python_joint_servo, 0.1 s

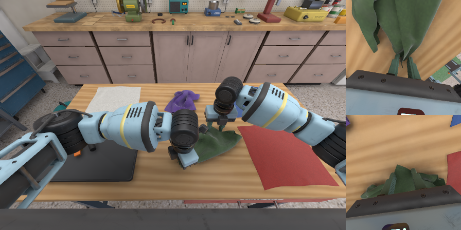R joints 86 35 -71 94 70 -96 56, 512 -186 879, -1 -1 -100, -1 -100 1, 42. L joints 91 10 -87 106 71 -94 28, 365 -32 879, 0 -1 -100, -92 -40 0, 22. Torso joints 449. Base. Head 0 49. Camera 167 0 1360, 66 0 -75, 0 -100 0
right.servo_j([1.503, 0.608, -1.238, 1.644, 1.218, -1.674, 0.970])
right.gripper.move(0.042)
left.servo_j([1.596, 0.168, -1.521, 1.846, 1.234, -1.642, 0.496])
left.gripper.move(0.022)
torso.move(0.449)
base.move(0.000, 0.000, 0.000)
head.move(-0.001, 0.849)

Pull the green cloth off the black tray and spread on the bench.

left.gripper.move(0.000)
